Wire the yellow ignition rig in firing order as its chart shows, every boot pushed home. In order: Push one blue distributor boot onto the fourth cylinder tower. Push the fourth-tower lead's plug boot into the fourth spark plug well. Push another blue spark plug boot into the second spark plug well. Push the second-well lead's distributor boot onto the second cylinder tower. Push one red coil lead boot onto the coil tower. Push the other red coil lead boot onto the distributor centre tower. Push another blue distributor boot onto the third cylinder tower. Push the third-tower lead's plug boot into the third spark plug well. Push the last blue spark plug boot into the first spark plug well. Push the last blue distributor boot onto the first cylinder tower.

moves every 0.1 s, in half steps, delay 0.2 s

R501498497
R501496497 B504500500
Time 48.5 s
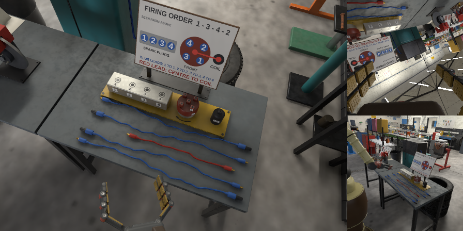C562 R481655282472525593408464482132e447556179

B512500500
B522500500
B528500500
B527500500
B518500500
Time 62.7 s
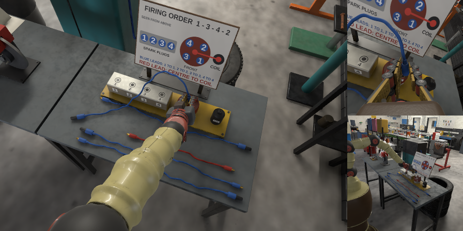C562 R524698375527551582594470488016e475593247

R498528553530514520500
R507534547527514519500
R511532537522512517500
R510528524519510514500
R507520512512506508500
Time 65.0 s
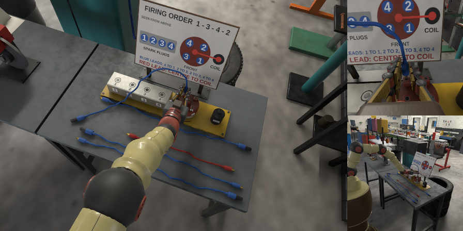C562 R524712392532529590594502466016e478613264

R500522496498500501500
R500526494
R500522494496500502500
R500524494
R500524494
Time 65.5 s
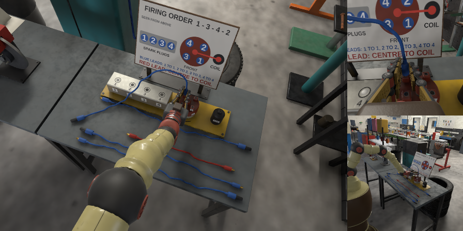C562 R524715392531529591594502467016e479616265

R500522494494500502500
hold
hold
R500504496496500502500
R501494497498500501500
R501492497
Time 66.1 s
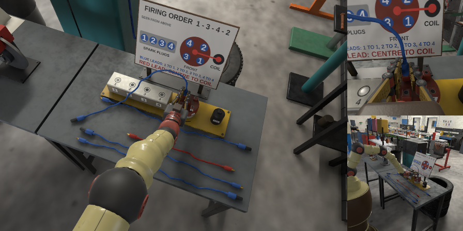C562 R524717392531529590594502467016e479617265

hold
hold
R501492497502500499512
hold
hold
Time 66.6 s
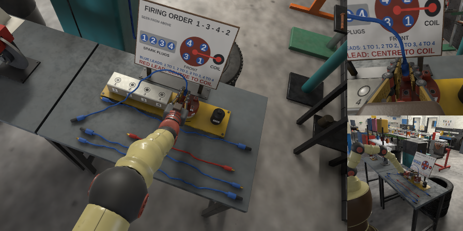C562 R524716392531530590594502467016e479616265

hold
hold
hold
hold
hold
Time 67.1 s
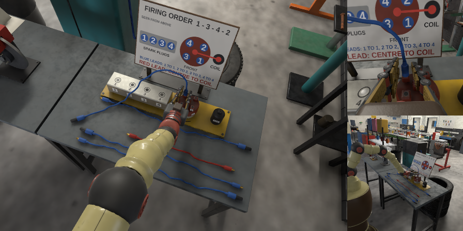C562 R524716392531529590594502467028e479616265

hold
R496494486501500502503
R492490475499500503500
R482482462497502503500
R471474451493504505500
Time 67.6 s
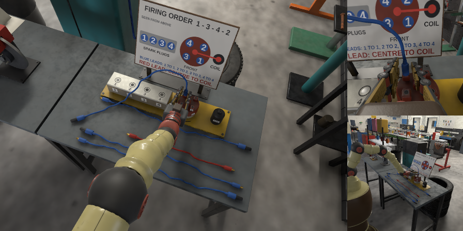C562 R523716390531530590594503467028e478614263

R458472440488506512500
R446470433482508518500
R436468434479510524500
R430468436477510527500
R429470438475510530500
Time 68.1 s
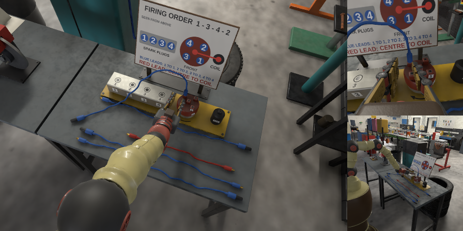C562 R513710377532541585592508462031e472602255

R428472441476510531500
R427476448477508533500
R424480458478506535500
R419486477480506536500
R414494492480504536500
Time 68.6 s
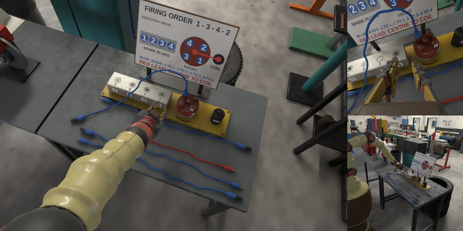C562 R495704362524565572584523451031e463583242

R410502507480502536500
R410504518480502536500
R407504521480502536500e489514535
R407504521480502534500e489522537
R404504520476502531500
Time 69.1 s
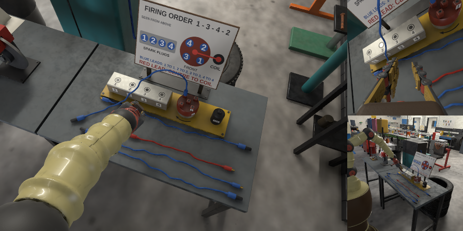C562 R472704363504581559572538443031e459577244

R403502523474502530500
R401508524471504529500
R402512525469504526500
R402518525468506522500
R404526525466506518500
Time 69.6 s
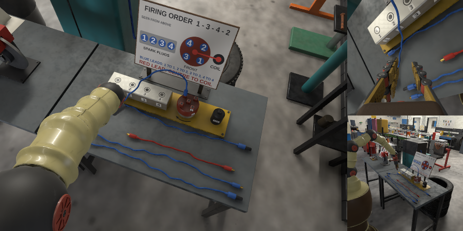C562 R447707369483591539559541431031e455581255

R406534524465508515500
R409540525463510511500
R418550521464512508500
R430556514465512504500
R450556504470512501500
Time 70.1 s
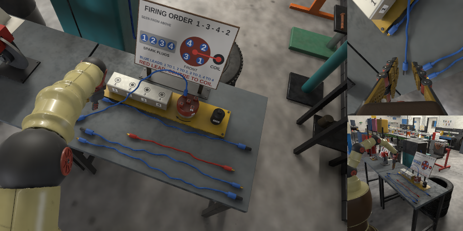C562 R422716376473596510549522416031e447595274

R465548499476510499500
R482536494482508499500
R491522493489504500500
R497510493496502500500
hold
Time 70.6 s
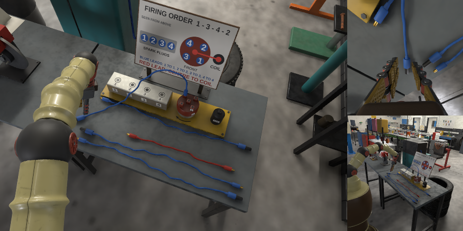C562 R412729377474596489542501409031e440615289

hold
R501496497501500502500
hold
R502496499
R499496498
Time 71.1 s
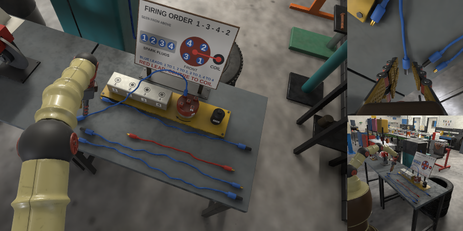C562 R411730376473596488541500409031e440617290

R498504494
R494516492500502500500
R489532489498504501500
R486542486
R486544486
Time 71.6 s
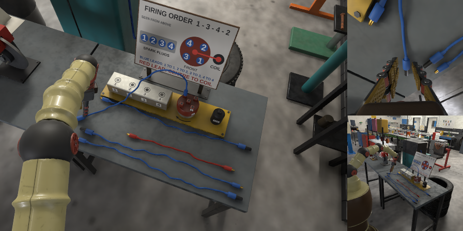C562 R411733376473595488540500409031e440618290

R490534491
R495520493
R498508494
R500506494
hold
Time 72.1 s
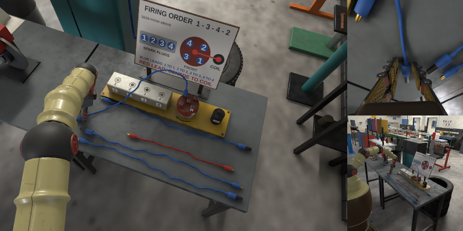C562 R408742374473595488540500408031e438623291

hold
R500502494
R500498494498500501469
hold
hold
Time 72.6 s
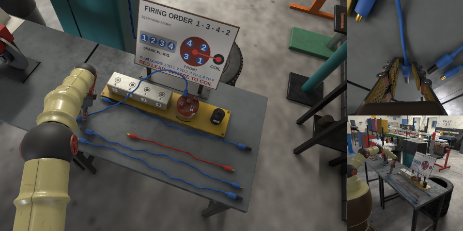C562 R407742375473595488539500408031e438623291

hold
hold
hold
hold
hold
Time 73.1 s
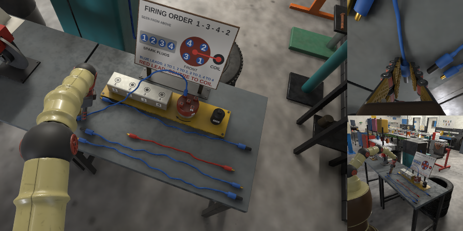C562 R407742374472595488539500408020e438623291

R502498495
hold
hold
hold
R502486495
R502474495
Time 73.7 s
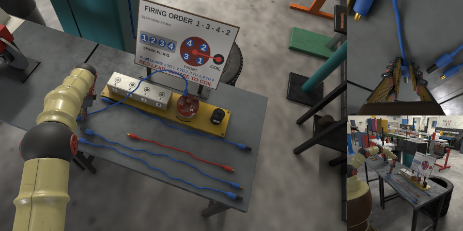C562 R407742374472595488539500408019e438623291

R507452497504500500500
R516438498509498501500
R531428496516494502500
R543426493520492502500
R553430493529492501500
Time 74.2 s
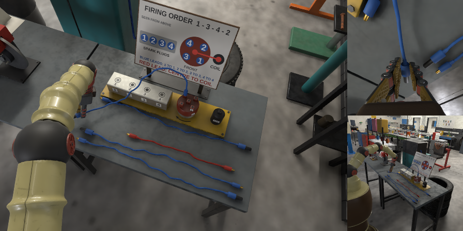C562 R411731374472596493541506409019e440612286

R560436493532490498500
R562442492534488494500
R560442493536488492500
R562446492535490490500
R562450494534490488500
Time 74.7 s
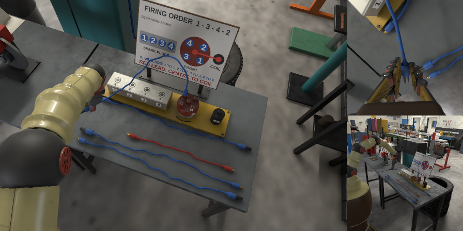C562 R424717373473595516549528417019e446595274

R566456498532492484500
R570464501532492483500
R572470502531494481500
R575476504531494476500
R576478505530496473500
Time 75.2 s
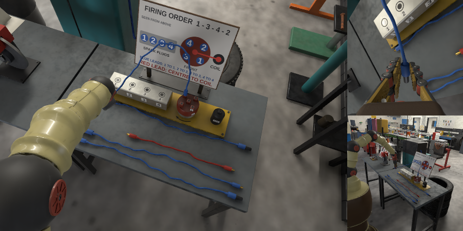C562 R443706373483588545561545434019e453582257

R576478505527496471500
R576480505525496472500
R576480505525498470500
R576482505524498469500
R574482506521498467500
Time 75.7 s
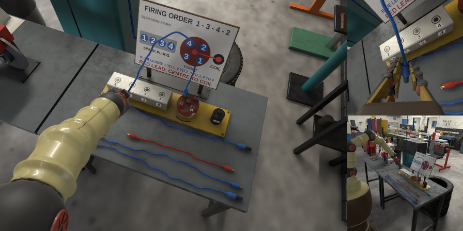C562 R461701375499578563573543447019e455581250

R576488510520498466500
R578496515520498466500
R575506523519496466500
R570510527519496466500
R562520535519496466500
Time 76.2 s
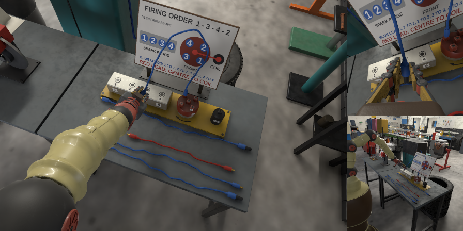C562 R480699379518562576585529456019e458581251

R554526541520496466500
R543530545519494468500
R534534545518494471500
R522534538516494476500
R511532528512494482500
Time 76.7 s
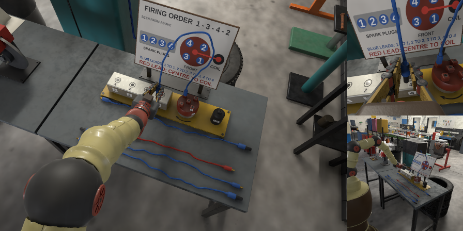C562 R495706390530542586593509464019e462594262

R505522517508496488500
R502514506
R500506500
R499500498502500499500
hold
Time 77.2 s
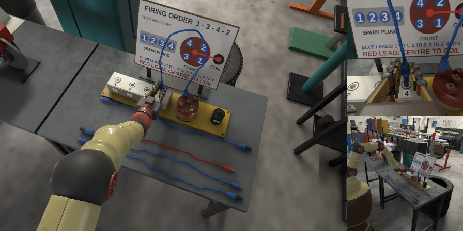C562 R497713396532531590594500467019e464606270

hold
hold
hold
hold
hold
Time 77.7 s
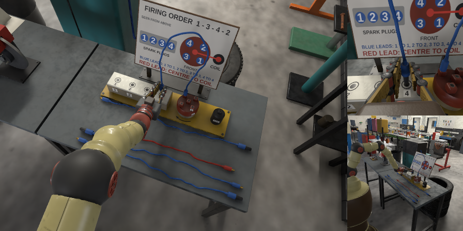C562 R497713396532531590594500467019e464607270

hold
hold
hold
R503500497501500502500
R502504495503500501500
R503510492504500500500
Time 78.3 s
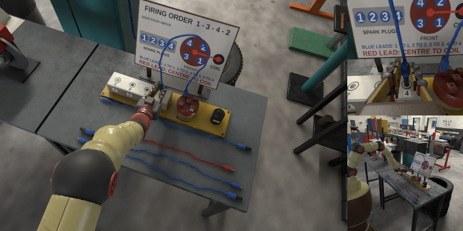C562 R497713396532531590594500467019e465607270

R501514493
R502516495503500501500
R501518497
R501520497
R500520496498500501500
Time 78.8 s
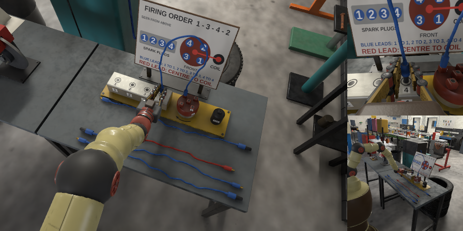C562 R497717395532529590594501467019e465610272

R500526496
R500530494496500502500
R499532492
R499538492493500503500
R498534490
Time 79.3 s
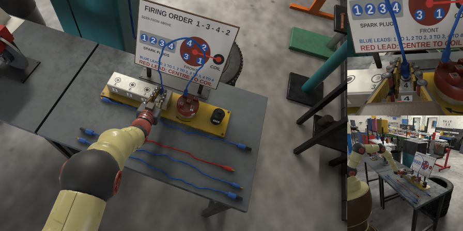C562 R497720395532528591594502467019e465614273

R498528490
hold
hold
hold
R500510494496500502500
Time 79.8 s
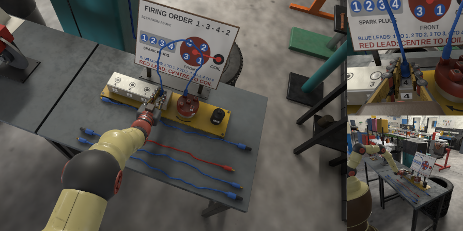C562 R497723395532528591594502467019e466616275

R501496497498500501500
R501492497
hold
hold
R501492497500500500513
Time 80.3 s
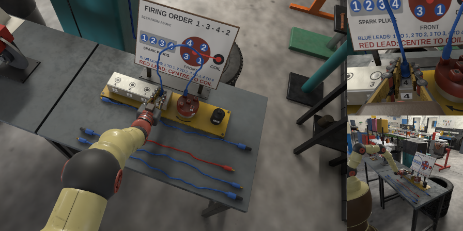C562 R497723395532529590594501466019e465615274

hold
hold
hold
hold
hold
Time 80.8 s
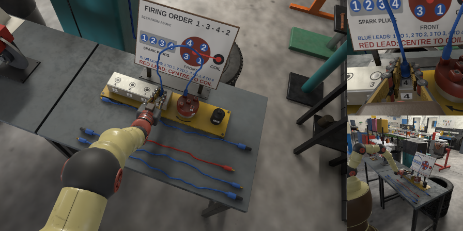C562 R497722395532529590594501466022e465615274

hold
R501498497
hold
hold
hold
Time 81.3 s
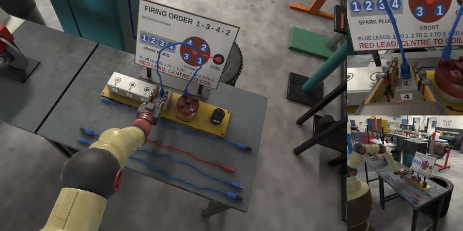C562 R497722395532529590594501466032e465615274

R497492488
R493488477501500502500
R487482462500500504500
R482478451498500510500
R475474445497502519500
R473470444494506526500
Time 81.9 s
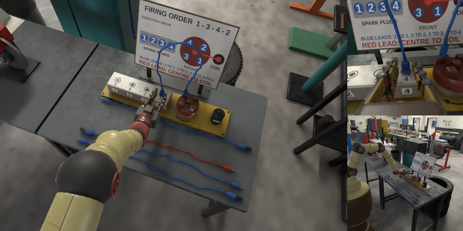C562 R495720388531531590594504466032e464609270

R470472448491508532500
R469472450491508536500
R469474450490508539500
R470472449488510540500
R470472449487512538500
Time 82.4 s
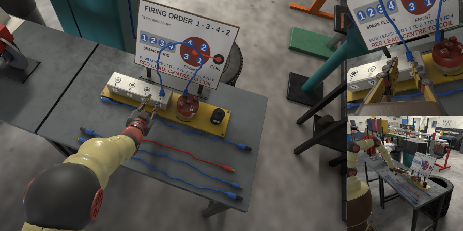C562 R487713375525545586587528460032e461594258

R468472448489514537500
R466472449489514537500
R466472449487516536500
R466472449487516536500
R465474452487518536500
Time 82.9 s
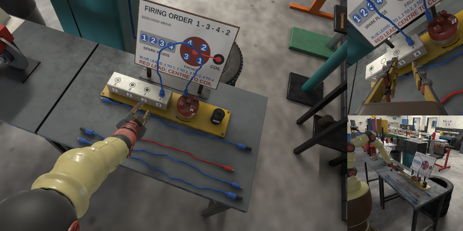C562 R478707362518560578569549446032e458581245

R461482458486518534500
R454490467483518533500
R446504479481518534500
R441514488481516532500
R437520494481516532500
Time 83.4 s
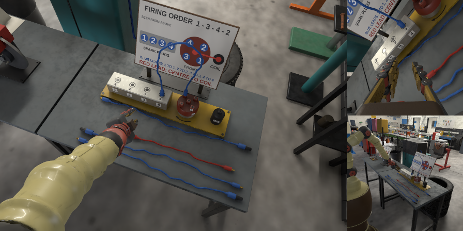C562 R467704353509574567542558430032e454573238

R436522496478518531500
R434522497478518531500
R435522499477518529500
R436522498477518529500
R436520498477518527500
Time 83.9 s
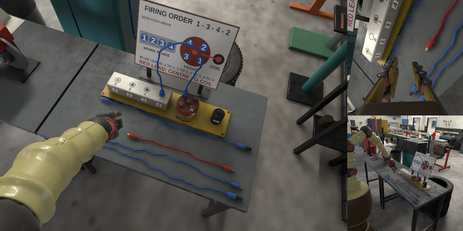C562 R452710352498585552518552416032e452573243

R436522498476518525500
R436520498476518525500
R443524498475518523500
R449526497475520523500
R457534501474522521500
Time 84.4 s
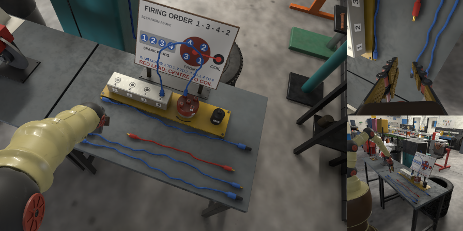C562 R435717352486593534492533406032e448577253

R466538501474522520500
R477538501475520517500
R485534500480516515500
R493524499485512511500
R495514498492508506500
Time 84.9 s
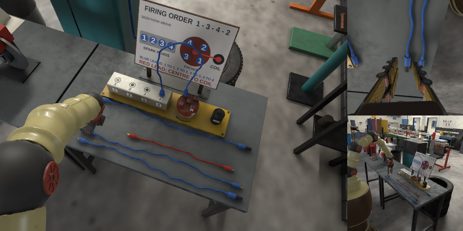C562 R425728353474596514470505405032e447588267

R497504497497504503500
hold
hold
hold
R500506500500500500500
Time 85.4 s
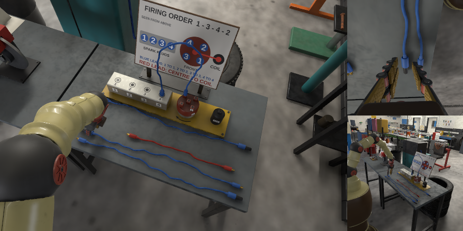C562 R424731353471595510466500406032e447590270

R498516501
R494530500
R490538502498500501500
R489538500
R492530501
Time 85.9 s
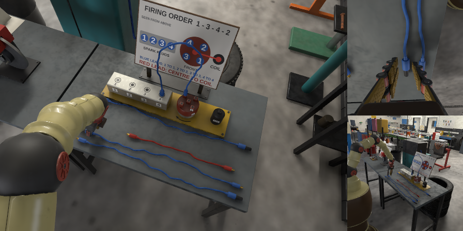C562 R423737353471595509466499406032e446595273

R496518500
R497508499
R499500498
hold
hold
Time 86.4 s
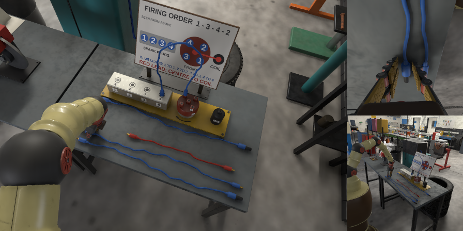C562 R421742354471595509466499406032e446598275

hold
R501498497500500500468
hold
hold
hold
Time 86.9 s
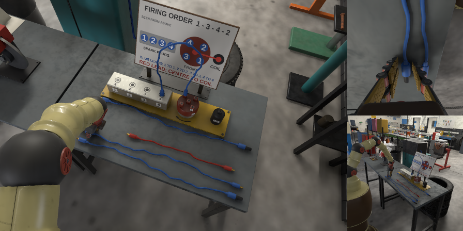C562 R421742354472595510466499406032e445598275

hold
hold
hold
R500496496
hold
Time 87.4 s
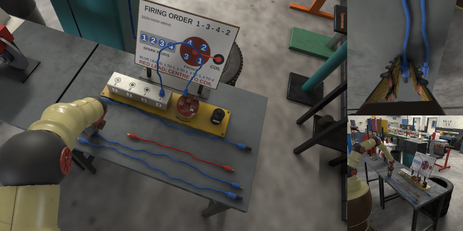C562 R421742354471595510466499406021e445598275

hold
hold
hold
R501486497
R501472497
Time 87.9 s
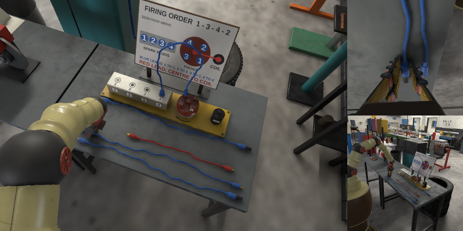C562 R421742354471595509466499406020e445598275

R503456501504498498500
R506446504507496497500
R513444510514492496500
R518444516517488495500
R523454519522484491500
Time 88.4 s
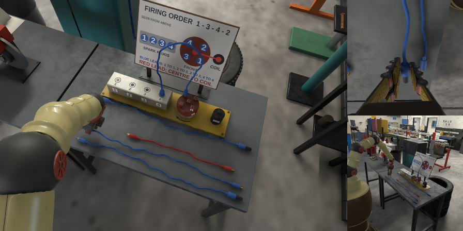C562 R422732355473595514469505405020e446591270

R525462524527480487500
R526468526529480486500
R526466526529480486500
R528468525528480484500
R528468525529480481500
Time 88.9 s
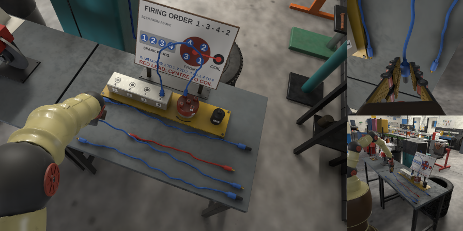C562 R428724361478593530484527405020e447586265

R526468526528482480500
R525466524526482479500
R525466524525482477500
R526468526524482475500
R526468526524482475500
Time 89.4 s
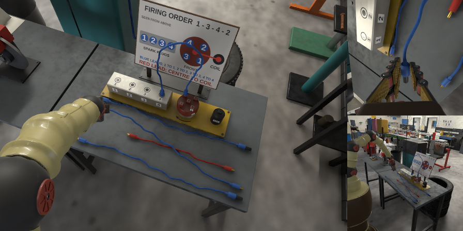C562 R435715370488586550510551415020e447583258

R528468525524484475500
R530466525523484473500
R530466525521484472500
R528468525521484472500
R530470525521486472500
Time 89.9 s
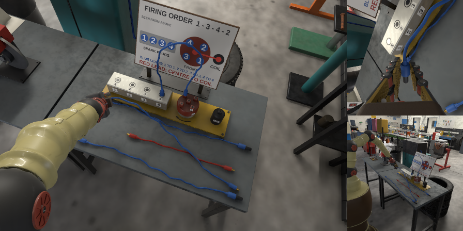C562 R441708376497576564533562429020e447583255

R530468525520486470500
R530466525520486470500
R529472527517488469500
R529482527517488467500
R528492532516490465500
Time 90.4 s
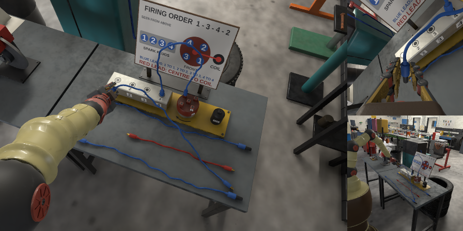C562 R448701384506563577558561446020e448581257

R526500532513490464500
R525506535511492465500
R523512534511492463500
R523514534511492463500
R521514535511494463500
